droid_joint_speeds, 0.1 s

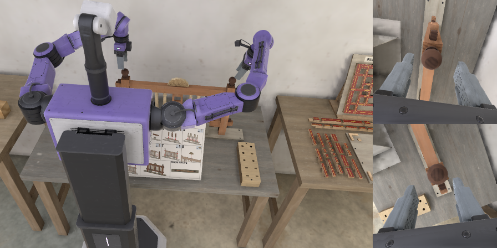R joints 126 76 65 66 -25 -121 135, 497 -551 447, 14 32 -94, 97 -22 6, 52. L joints 96 15 103 79 41 136 101, 521 20 443, 1 3 -100, 100 -5 1, 60. Torso joints 828. Base. Camera -744 -264 1276, 72 -3 -69, 2 -100 7

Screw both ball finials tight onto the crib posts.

[-0.01, -0.14, 0.02, 0.23, -0.35, -0.09, -0.84, 0.36, 0.00, -0.01, 0.00, -0.01, 0.00, 0.00, 0.00, 0.36, 0.000, 0.000, 0.000, 0.00]
